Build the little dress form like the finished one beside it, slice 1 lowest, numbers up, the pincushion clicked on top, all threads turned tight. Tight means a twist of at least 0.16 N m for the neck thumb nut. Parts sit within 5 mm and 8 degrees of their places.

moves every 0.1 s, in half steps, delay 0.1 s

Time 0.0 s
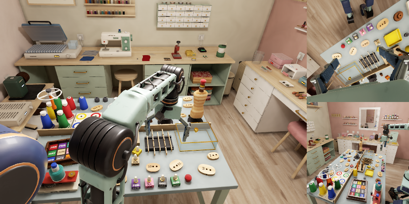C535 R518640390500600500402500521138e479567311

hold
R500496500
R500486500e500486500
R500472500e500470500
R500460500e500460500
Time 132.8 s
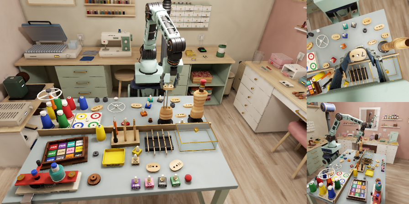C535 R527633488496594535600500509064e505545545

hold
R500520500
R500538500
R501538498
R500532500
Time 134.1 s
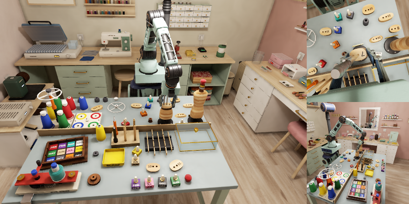C535 R527667488496594535600500509063e507553534

R500512500
hold
hold
R500504500501498498511
hold
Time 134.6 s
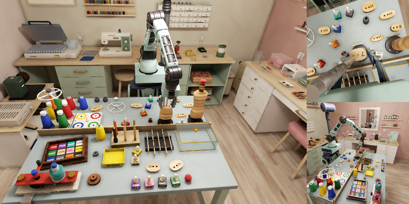C535 R527669488496594534600501509063e507554533

hold
hold
R500486496
R501464487
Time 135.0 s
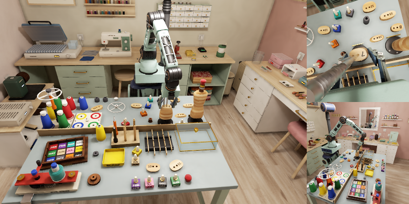C535 R527670488496594535599500510075e507555532

R502438482
R503416483
R505418489
R503432495498500499500
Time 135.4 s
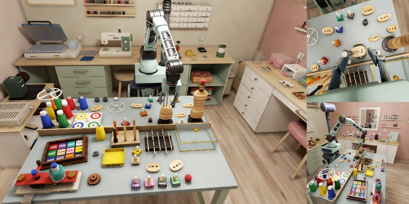C535 R527658484496594535599500510075e506552535

R501460498
R500482500
hold
hold
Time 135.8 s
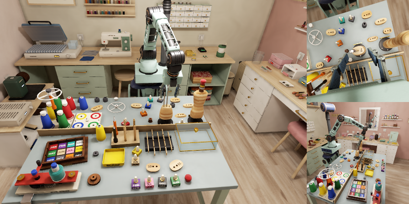C535 R528648484497594534599499510075e506549538

hold
B496499500
B484496500
B469492500
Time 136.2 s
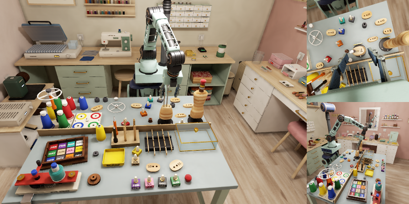C535 R528648484497594534599500510075e506550539

B457488500
B451486500
B452486499
B461489499
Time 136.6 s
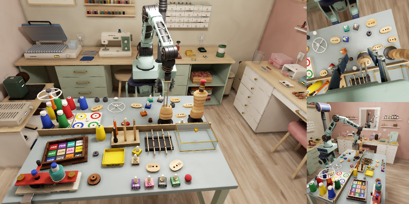C535 R521648503497594534599500510075e500550555

B474493500
B489497500
hold
hold
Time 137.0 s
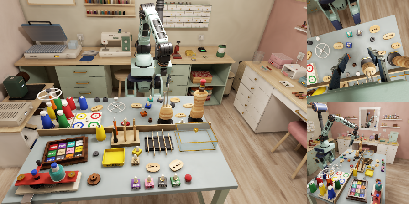C535 R517647513497594534599499510075e495549567

hold
hold
hold
hold
R521514501493502500500
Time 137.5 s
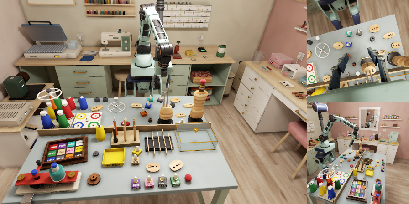C535 R517648512497594534599500510075e495550567

R545528504484502499500
R568542507475502499500
R578548506471502498500
R586552506469502497500
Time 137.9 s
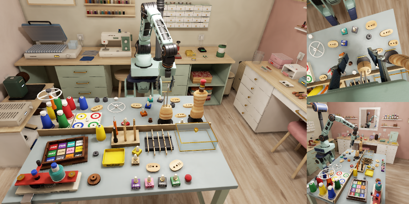C535 R526653513498597524600500509075e498548570

R587552507467504496500
R587552507467504496500
R587552507469504497500
R586552506469504497500
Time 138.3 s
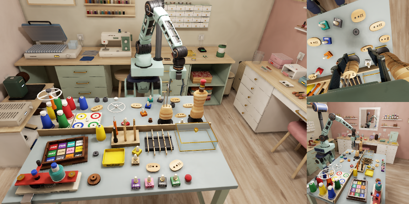C535 R545665514500600500600500506075e506546576

R586552506467502496500
R585550508468502499500
R587552507468504499500
R586552506468504499500
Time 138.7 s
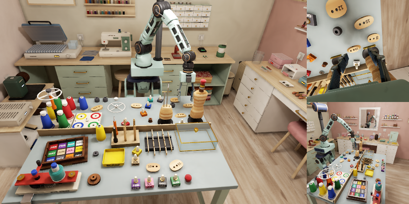C535 R563676516501597477600500504075e520548580

R581550506469502497500
R568540504475502499500
R546526502481502500500
R522512499
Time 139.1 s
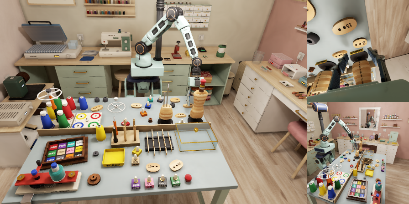C535 R581687518502590457600499502075e541557590

R507504500496500500500
R499500497
hold
hold
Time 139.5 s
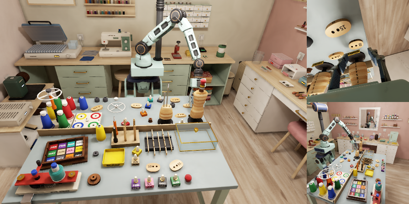C535 R584688518501588453600500502075e546560594

hold
R498518499
R498538499
R500546500
R500542500
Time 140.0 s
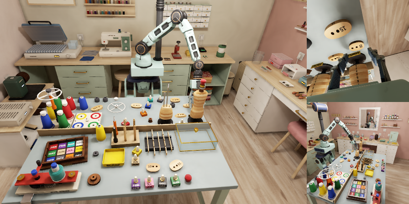C535 R584692517501588453600500502075e549562594

R498530499
R500520500
hold
hold
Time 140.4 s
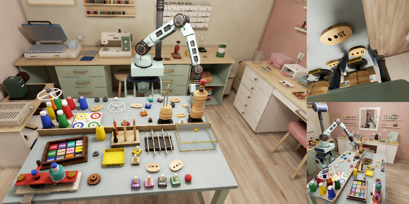C535 R584699517501588453600500502075e553567594

hold
hold
R500502500500500500480
hold
hold
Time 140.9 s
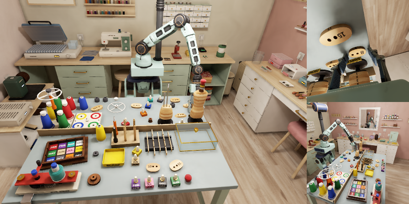C535 R584700517501588453600499502074e553567594

hold
hold
hold
R497496501
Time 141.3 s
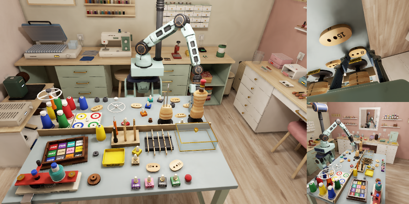C535 R584700517501588453600499502061e553567594

R496474500500500500490
R492448497
R478424491
R458416484
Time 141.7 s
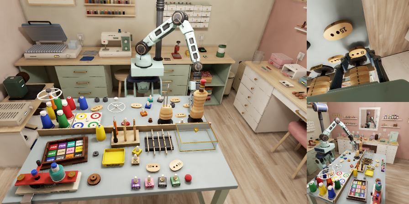C535 R582692517502588453600499502060e550563594

R447412479500498500500
R444412477
R444414477502498501500
R443412479
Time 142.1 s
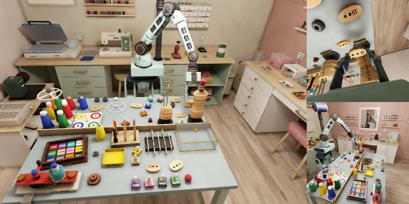C535 R571672513502588453600499503060e534550594

R443414479499498502500
R443412479499498502500
R445416478
R444412477500498500500
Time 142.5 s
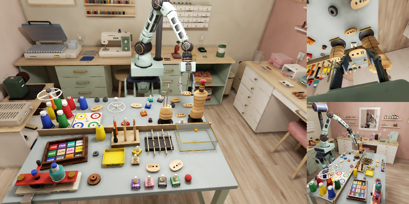C535 R558653508503588453600500505060e516540597

R444416477
R443414474
R441416473502498501500
R440420472
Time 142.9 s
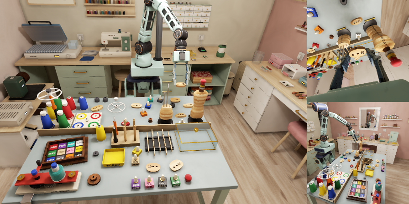C535 R546634503504588453600499506060e502535602

R437422465499498502500
R439432462
R445462456
R453492454500500500500
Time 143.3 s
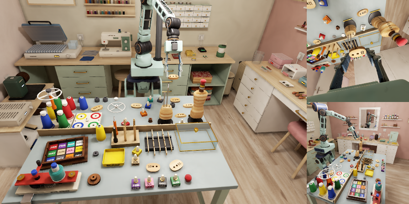C535 R532618495504588453600500508060e495533606

R469516467
R488526485
R498518496
hold
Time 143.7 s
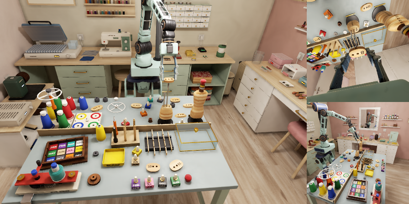C535 R527622489504588453600500508060e496534602

hold
R499500502
R499502502
R500506500500498500500
R500512500
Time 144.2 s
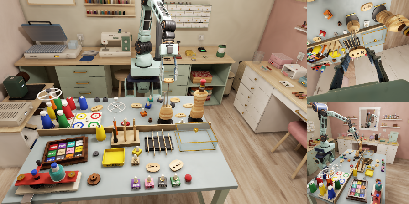C535 R527622489504588453600500508060e496534602

R502516501
R502516501
R500520500
R498524499
